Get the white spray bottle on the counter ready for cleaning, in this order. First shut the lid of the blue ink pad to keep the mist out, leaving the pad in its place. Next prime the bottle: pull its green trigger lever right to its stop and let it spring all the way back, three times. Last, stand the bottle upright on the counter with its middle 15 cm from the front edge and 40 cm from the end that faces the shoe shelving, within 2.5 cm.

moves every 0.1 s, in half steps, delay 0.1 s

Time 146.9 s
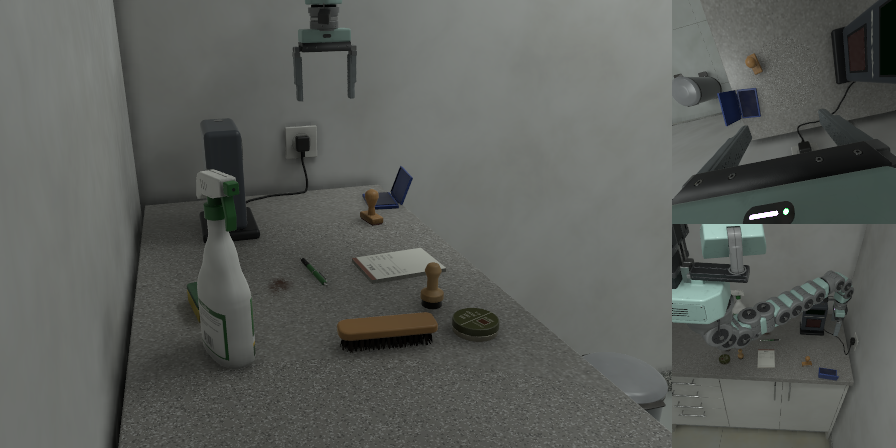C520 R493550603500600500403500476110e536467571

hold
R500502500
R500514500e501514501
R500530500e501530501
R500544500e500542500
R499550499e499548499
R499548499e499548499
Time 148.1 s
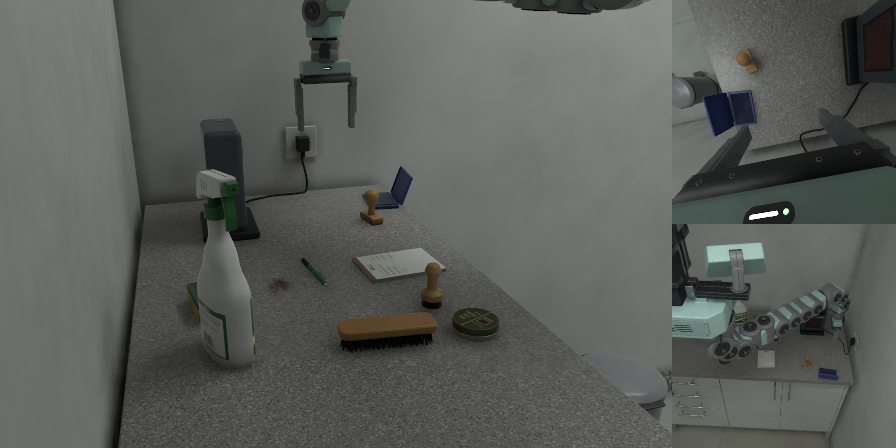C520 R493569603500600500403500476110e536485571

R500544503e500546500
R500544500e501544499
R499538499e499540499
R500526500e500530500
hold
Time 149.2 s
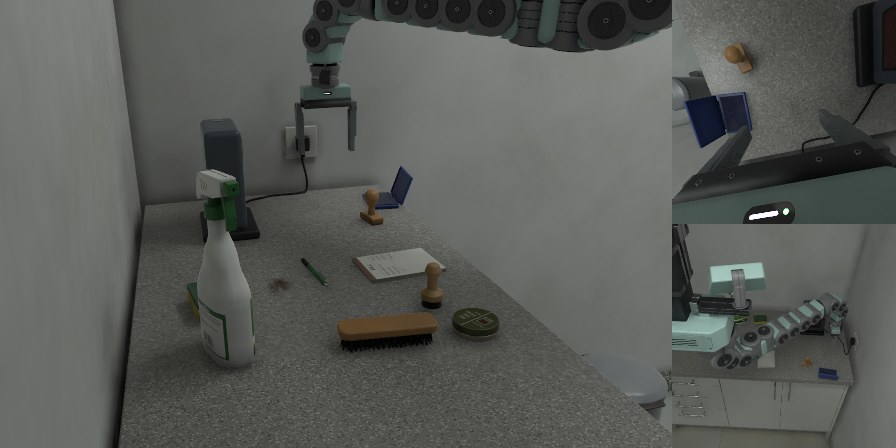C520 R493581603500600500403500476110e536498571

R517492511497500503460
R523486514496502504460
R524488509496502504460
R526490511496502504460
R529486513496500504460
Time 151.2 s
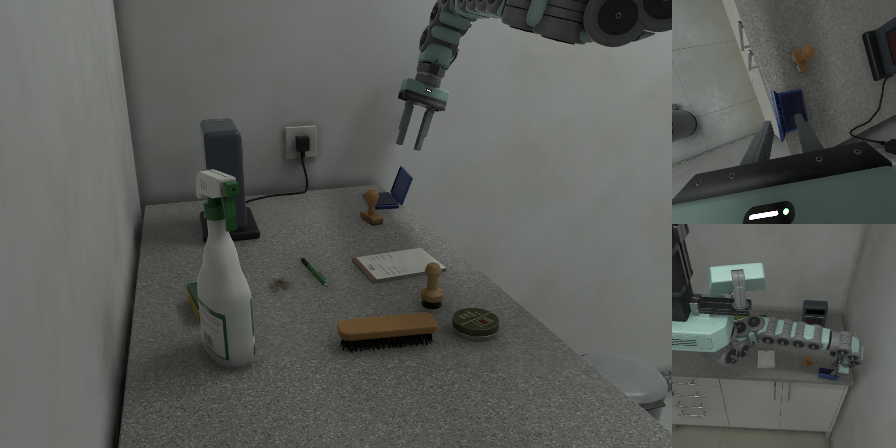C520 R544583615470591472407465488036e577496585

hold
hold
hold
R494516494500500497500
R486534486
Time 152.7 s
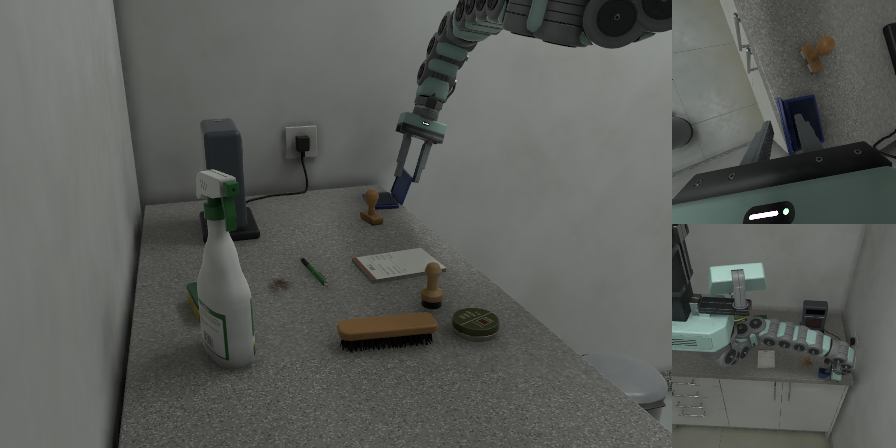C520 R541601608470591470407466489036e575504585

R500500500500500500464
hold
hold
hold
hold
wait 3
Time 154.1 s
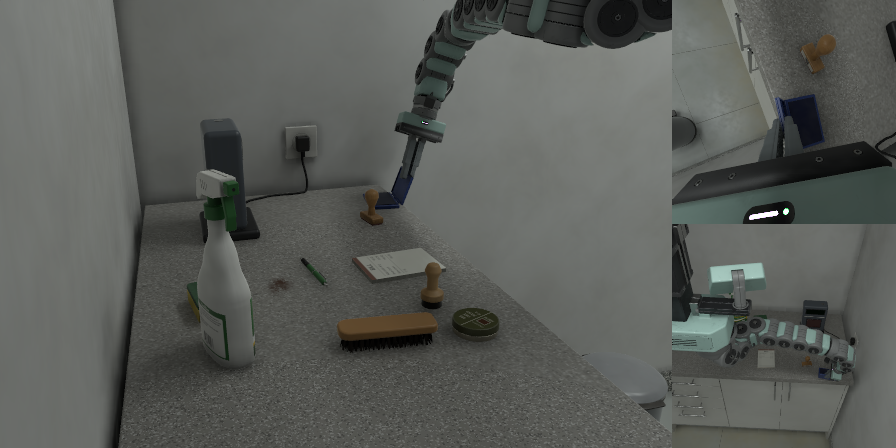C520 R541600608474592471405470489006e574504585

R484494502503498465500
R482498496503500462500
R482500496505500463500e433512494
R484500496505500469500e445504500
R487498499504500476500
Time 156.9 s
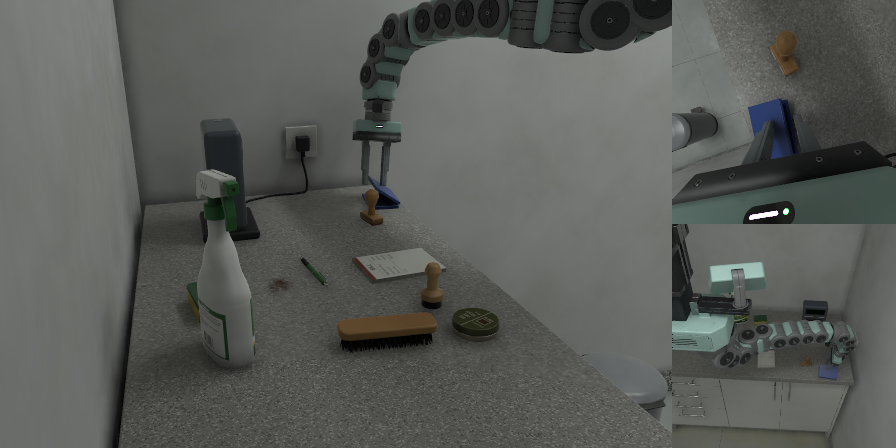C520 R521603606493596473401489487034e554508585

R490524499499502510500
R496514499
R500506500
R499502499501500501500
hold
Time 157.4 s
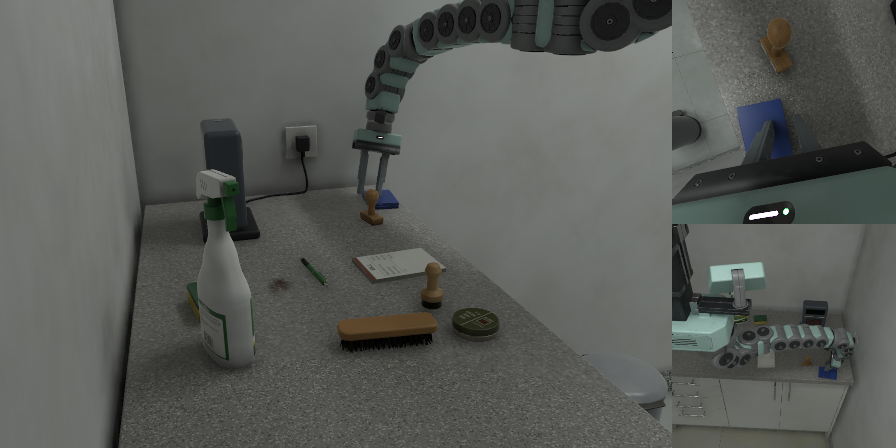C520 R518609606484594471403479488034e556512587

R500500500
hold
hold
R500500503
hold
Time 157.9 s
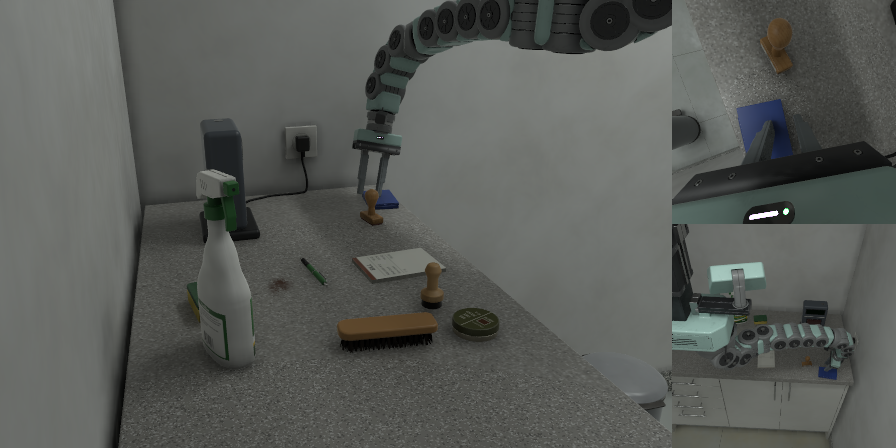C520 R518609605483594472403479488034e556511587

hold
hold
R500466500
R500432500
R496412502e498438490
R499420499e495470476
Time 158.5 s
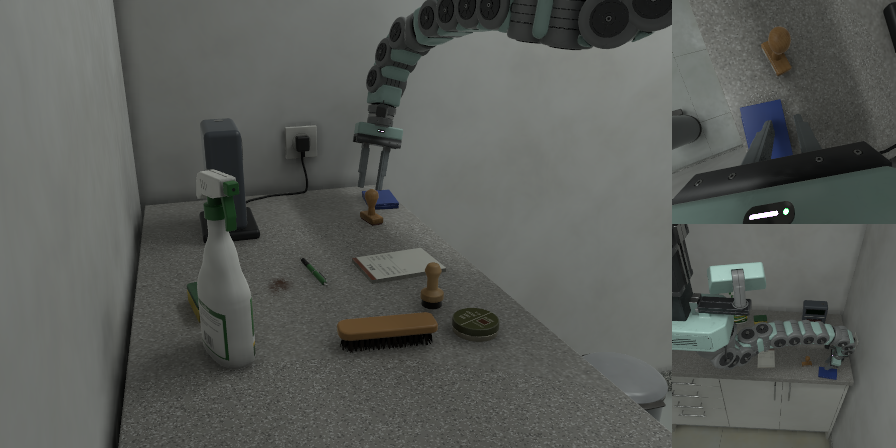C520 R518603606483595473403479488034e556504587

R500450497e495492479
R500480500e495502487
Re497506497
R500500497
hold
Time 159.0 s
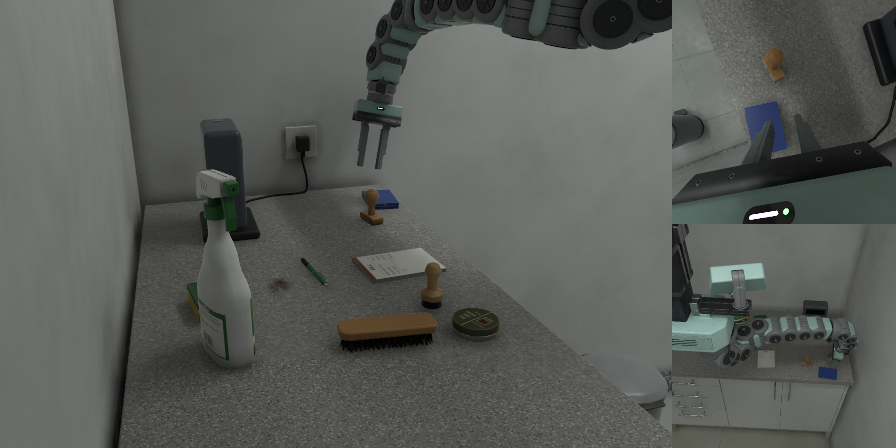C520 R518592606483595472403479488034e556500583

hold
hold
R500500497
hold
hold
hold
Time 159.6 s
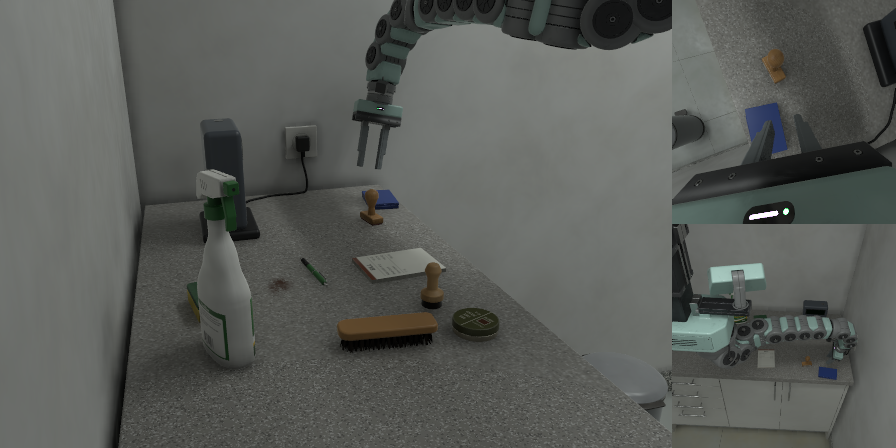C520 R518592605483595472403479488034e556499583

hold
B495499498
B486498495
B475497491
B465496488
B456495484
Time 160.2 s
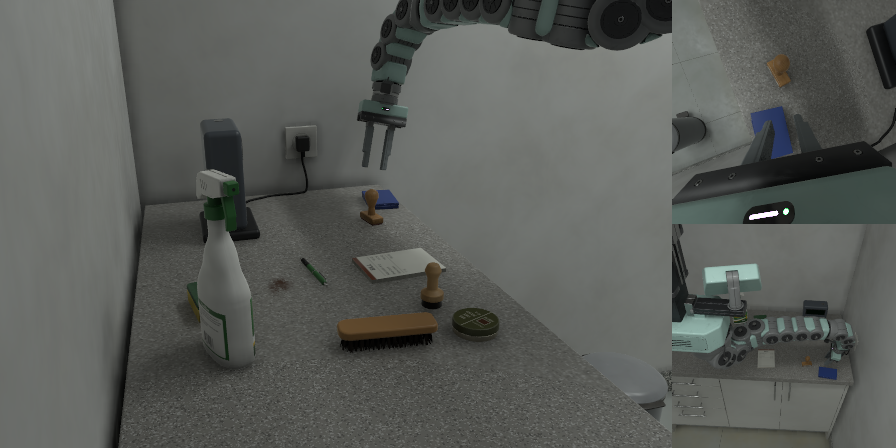C520 R522592602483594472403479489034e559499579

B449494481
B443494479
R500500500 B438494478
B435493477
B434493476
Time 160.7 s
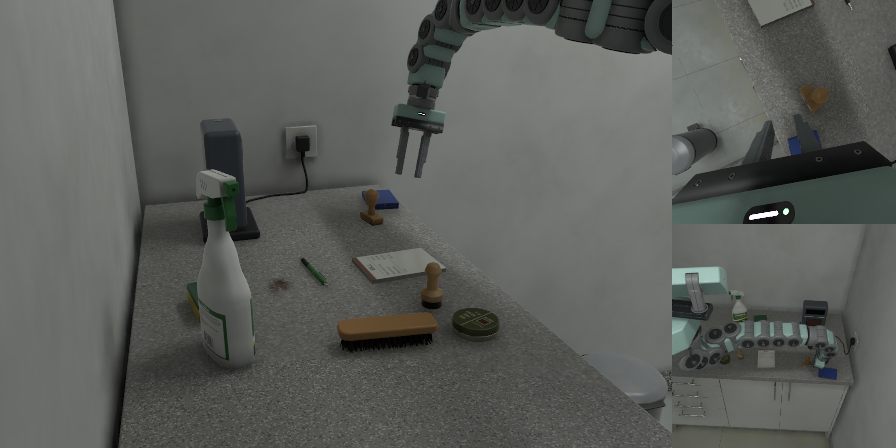C520 R541592583481594473402479496034e577499557

B434493476
B435493477
B438493478
B443494479
B450494481
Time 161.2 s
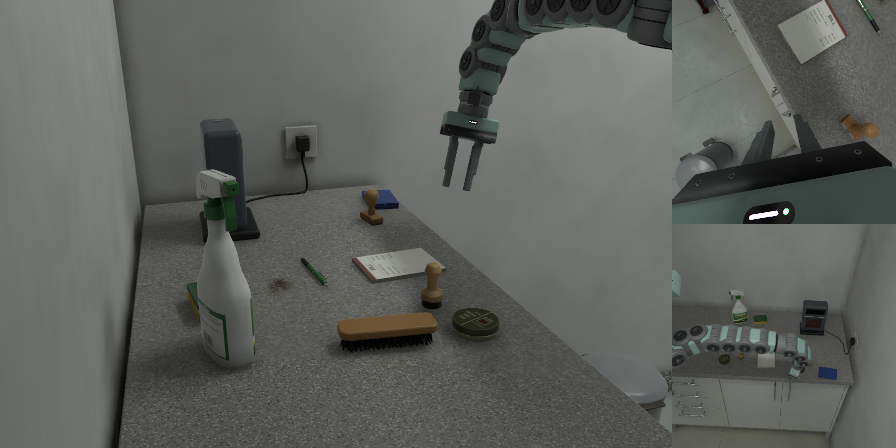C520 R564592557479594475402479505034e597499528

B457495484
B465496488
B475497491
B485498494
hold
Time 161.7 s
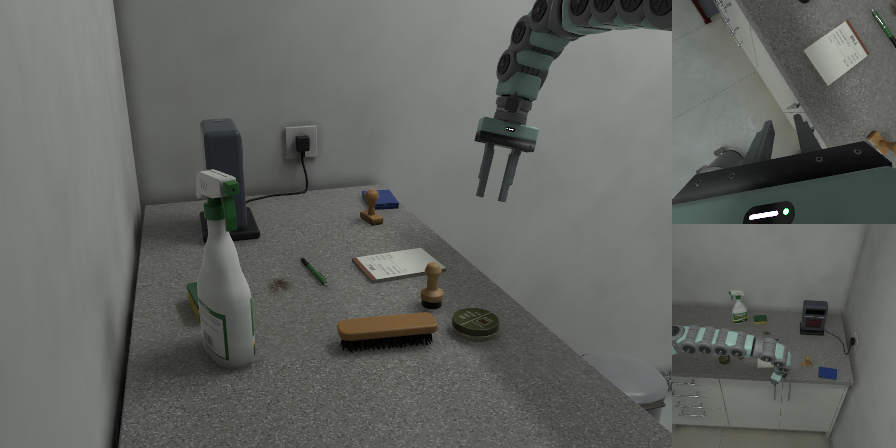C520 R576592540477594476403479510034e608499509

hold
hold
hold
hold
R497500497500500500540
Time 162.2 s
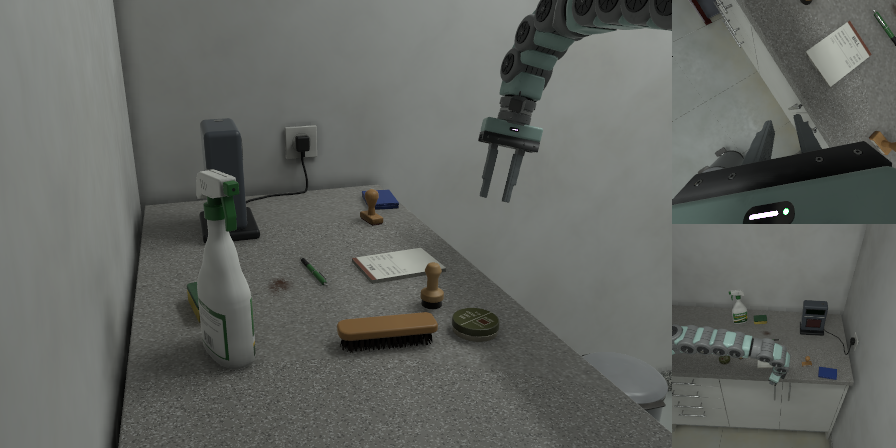C520 R577592539477594477403479511034e608499508

R478498482494504503540e488516486
R455496460487508505540e478518479
R434496442483510506540e473502482
R418492430479512508540e467500480
R412488424479514508534e465508475
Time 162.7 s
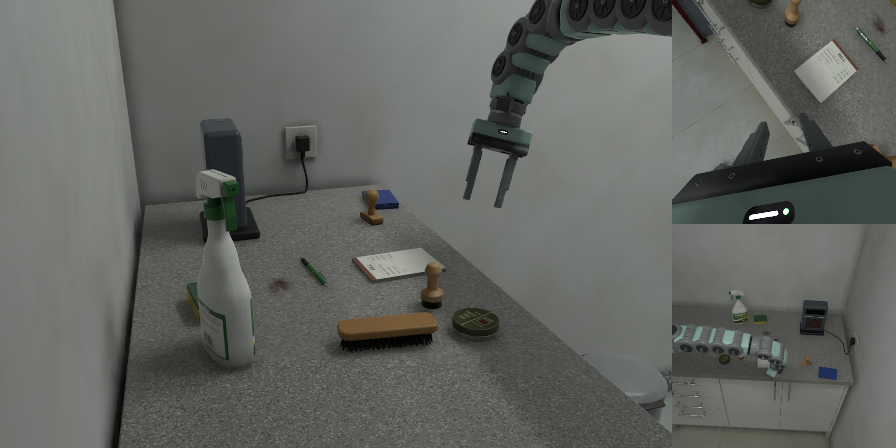C520 R567591530472591470404477519055e605501505

R413488420478514509500e468504472
R413486420478514509500e468504472
R412482421476516510500e473500477
R412480421476516510500e473502477
R413480423476516510500e472510471
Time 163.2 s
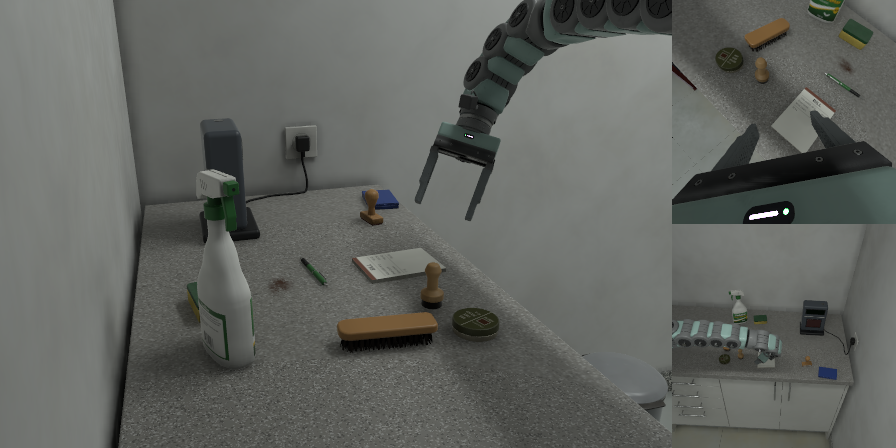C520 R546588511462583458409476534084e596502498

R412476424476516510500e471516464
R413476423476516510500e472512465
R415474424476516510500e472510465
R415472424476514510500e471516458
R415470424476516510500e472510457
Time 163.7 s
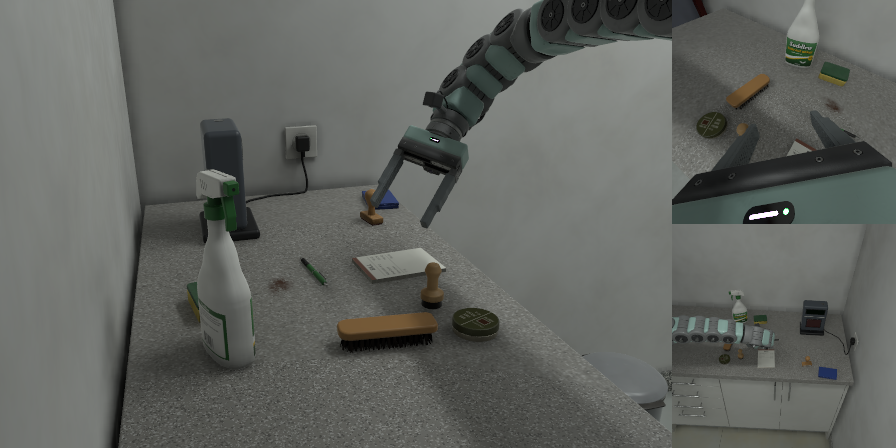C520 R521581489448567447418478553084e588504489

R418472424475518509500e473510455
R416468423473518511500e474506458
R418466424473518511500e474496469
R419462426475518512500e475488474
R418458427473518513500e477490469
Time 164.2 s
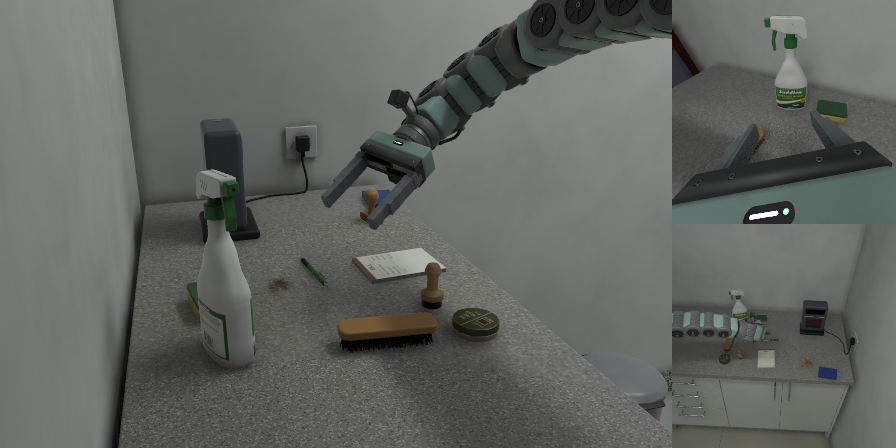C520 R499573469434549443429486570084e581506479

R419460426472520512500e475504454
R423460430471520511500e475508451
R435464438475518512500
R449470455480514509500
R473484474
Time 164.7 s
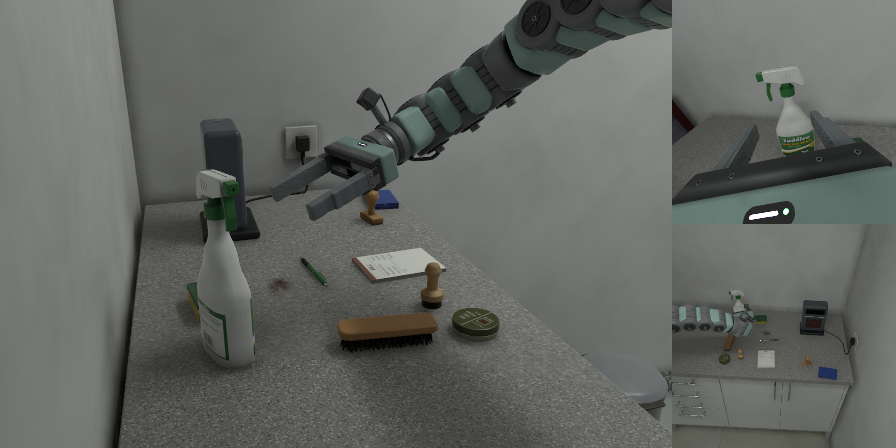C520 R480563451421529446443498582084e574506469

R490492490497502503500
hold
hold
hold
R483504489e487514479
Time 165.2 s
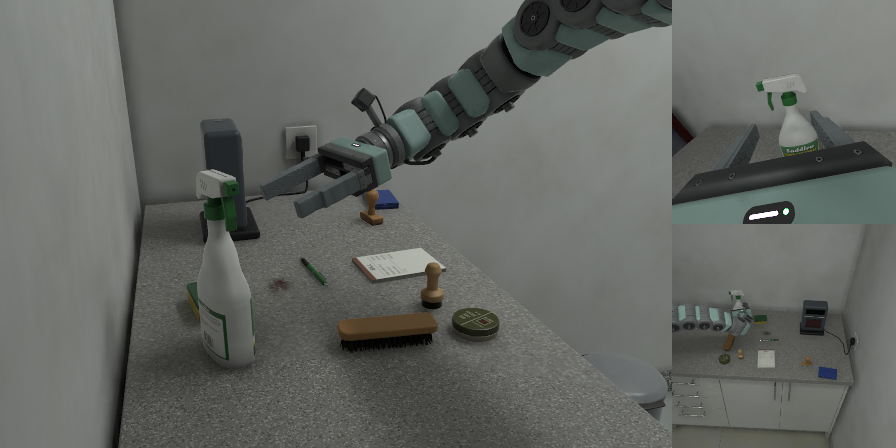C520 R477561449420526446444500583084e573506467

R464510480e474530461
R444514466e458538460
R438518463500500500500e455538466
R440512465500500500500e460532470
R448512467
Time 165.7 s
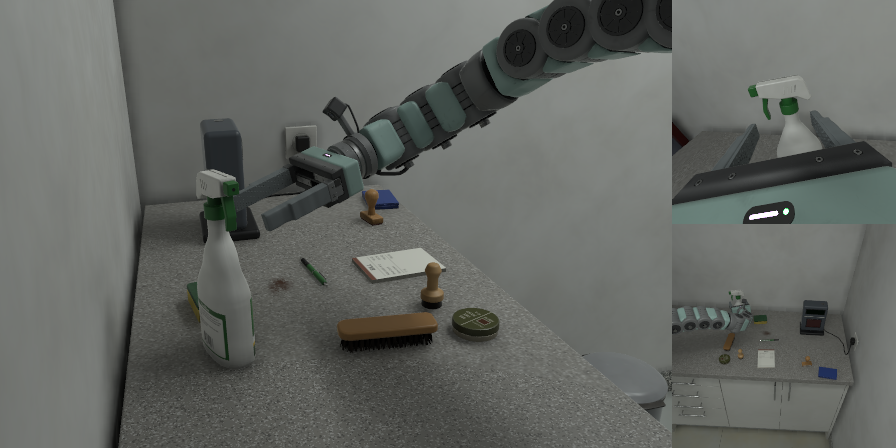C520 R466564442421526445443500582084e565513459

R454506473
R460506475
R468508481
R476504485
R486500492
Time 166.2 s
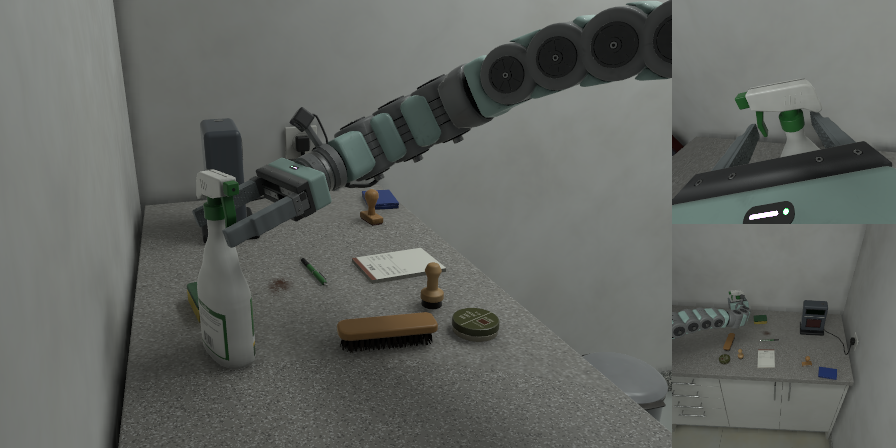C520 R455566435421526445443500582084e558520454

hold
hold
hold
hold
R499500501500500500460
hold
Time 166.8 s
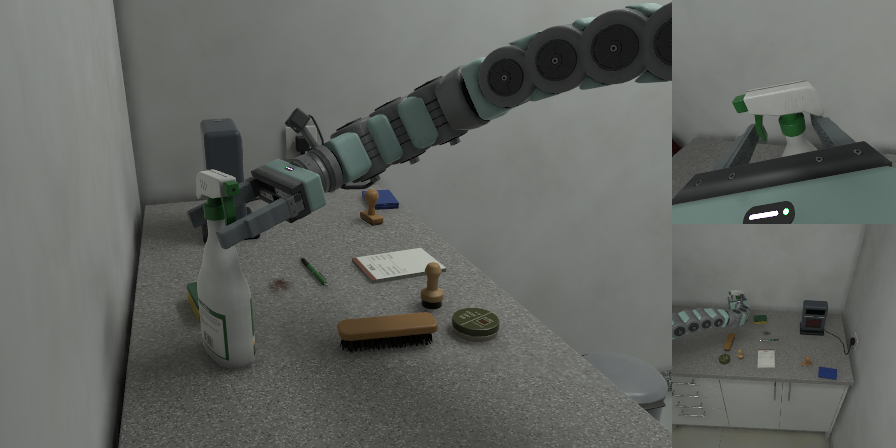C520 R454566434420526445444500583084e557520453

hold
hold
hold
hold
hold
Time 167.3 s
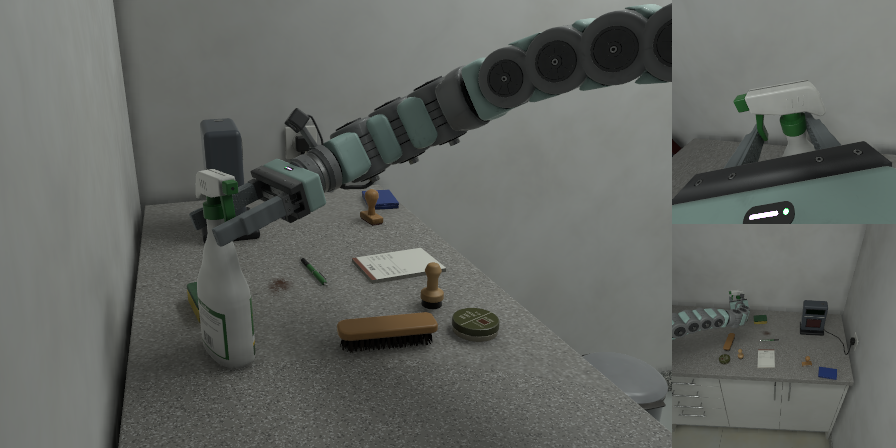C520 R454566434420526445444500583063e557521453

hold
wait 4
R501500499500500500523
hold
hold
hold
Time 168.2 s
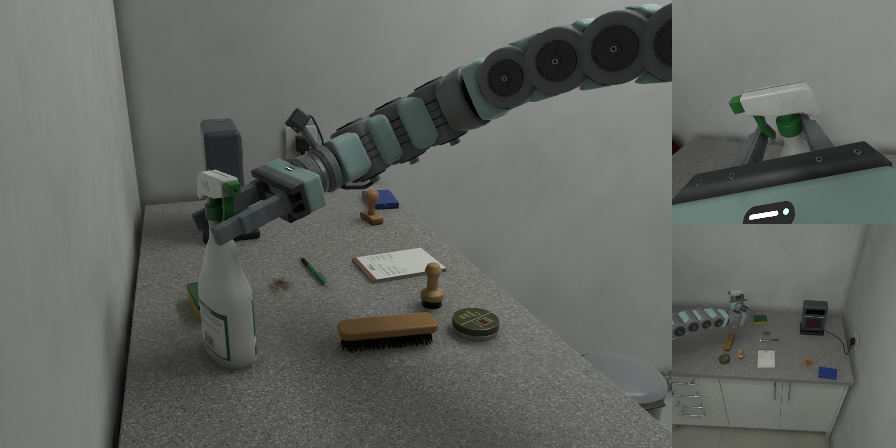C520 R454566434420526446444500583060e557520453

hold
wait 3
R500498500500500500469
hold
hold
hold
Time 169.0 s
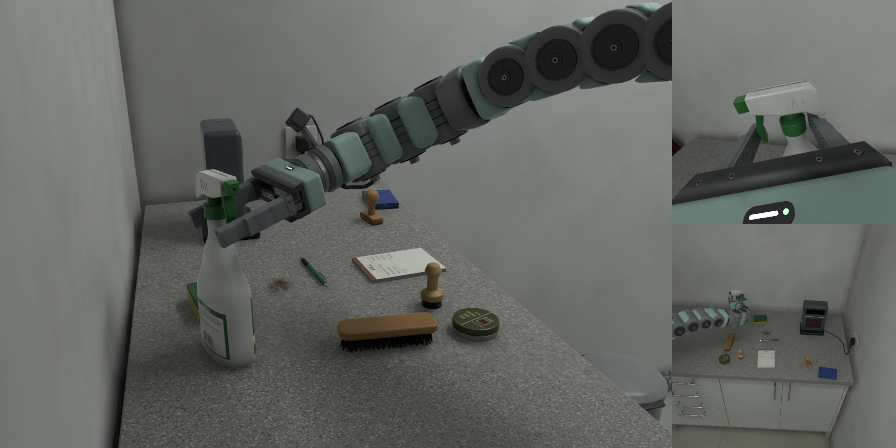C520 R454566434420526446444500583076e557520453

hold
hold
hold
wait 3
R499500499499500499523
hold
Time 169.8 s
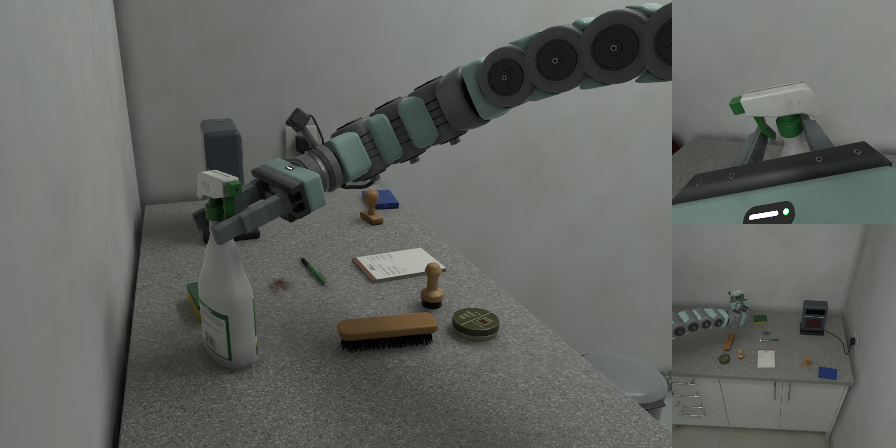C520 R454566434420526446444499583053e557520453

hold
hold
hold
R501500501
hold
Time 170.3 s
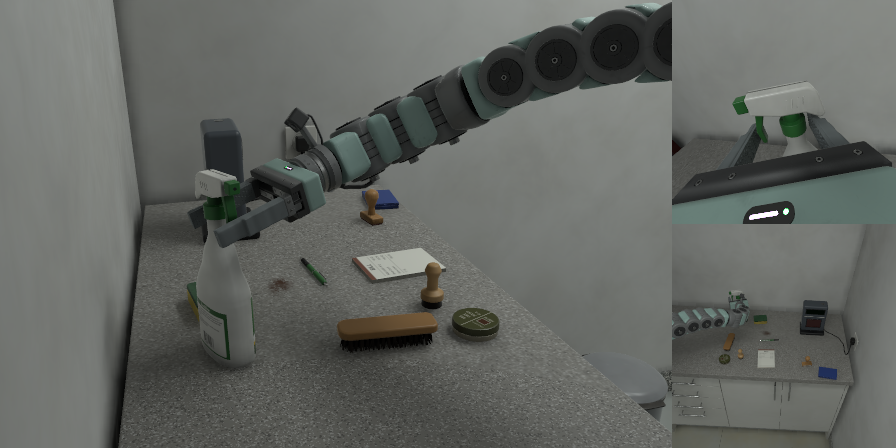C520 R454566434420526446444500583076e557520453

hold
hold
R500500500500500500469
hold
hold
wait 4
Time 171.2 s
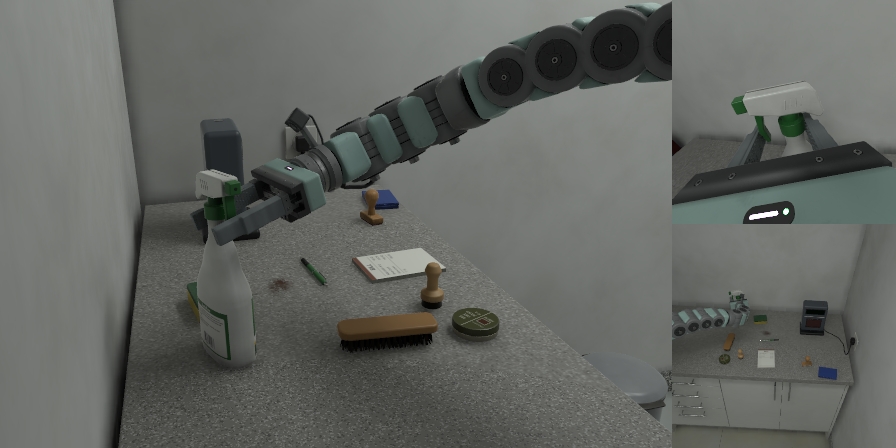C520 R454566434420526446444500583055e557520453

hold
hold
hold
R500500500500500500523
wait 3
R500500500
R500500500
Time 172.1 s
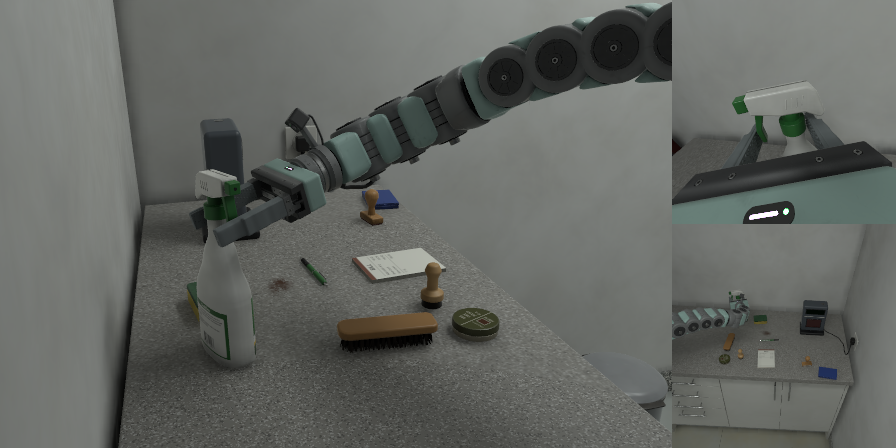C520 R454566434420526446444500583067e557520453

R500510500
R499530501
R496536507
R492526514
R489508520
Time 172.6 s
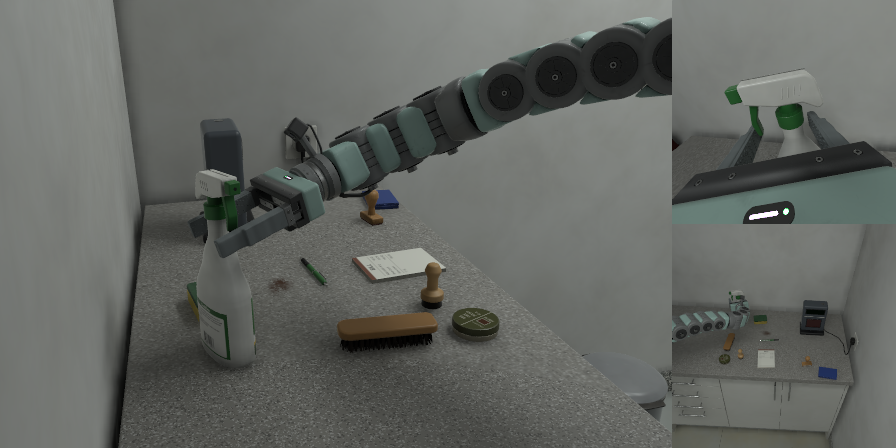C520 R454570434421527445443500582076e558526454

R492500514
R499500504499500501500
hold
hold
R500500500500500500460
